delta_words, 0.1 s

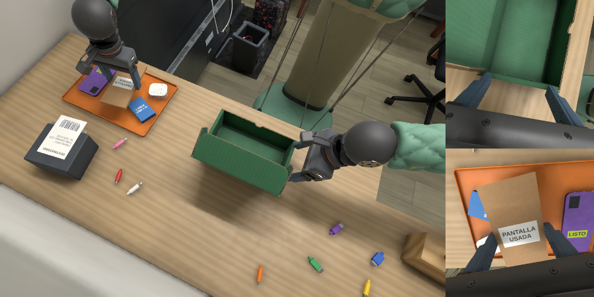R -256 597 482, 0 100 0, -97 0 26, 76. L 217 594 241, -39 90 18, 41 0 91, 90. Base. Camera 677, 5 91 42, 100 -6 0

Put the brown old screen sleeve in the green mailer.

R right 31 up 7 near 16 ccw 10 close 10 L right 1 down 7 away 1 tipright 1 open 1 B500500500
